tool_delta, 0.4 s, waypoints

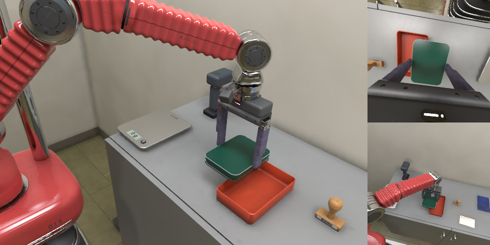R 144 487 635, 0 100 0, -66 0 75, 112. Camera 591, 0 53 85, 100 0 0

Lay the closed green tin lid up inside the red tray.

R500433515501500500490
